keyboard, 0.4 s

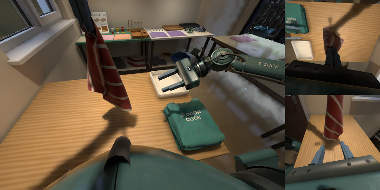R 84 269 325, -88 47 -3, -17 -26 95, 50. L -140 63 303, 0 100 0, -100 0 2, 2. Base. Head -10 46. Camera 1316, 0 72 69, 100 0 0

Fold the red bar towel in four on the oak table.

L> x1
